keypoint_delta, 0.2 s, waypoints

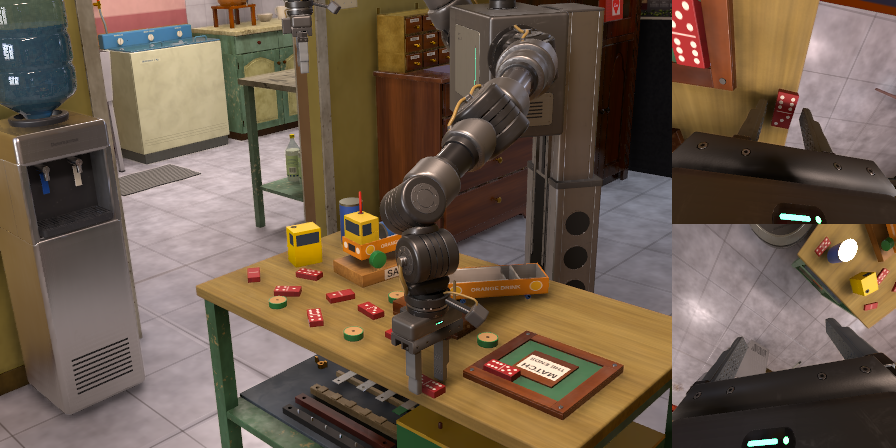R -94 271 1918, 0 100 0, 10 0 -99, 110. L 113 646 1061, 0 100 0, -77 0 -64, 46. Base. Camera 666, -2 34 94, 100 5 0

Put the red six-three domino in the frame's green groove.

R500500500 L500500500500500500500500500
